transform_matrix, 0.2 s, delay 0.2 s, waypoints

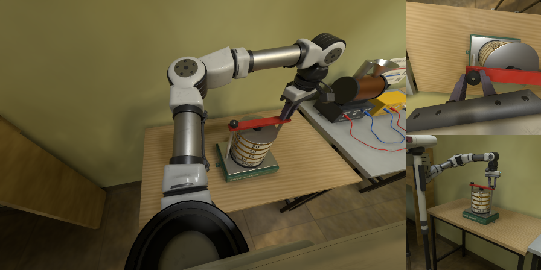R 587 -410 302, 0 -1 -100, -31 95 -1, 30. Base. Camera 245 -15 674, 63 -13 -77, -20 -98 0
matrix: -0.952 -0.307 0.002 0.587 -0.307 0.952 -0.009 -0.410 0.001 -0.009 -1.000 0.302; gripper: 0.030
base: 0.000 0.000 0.000

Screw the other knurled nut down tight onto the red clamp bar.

matrix: -0.780 0.625 0.007 0.588 0.625 0.780 -0.010 -0.411 -0.011 -0.004 -1.000 0.302; gripper: 0.001
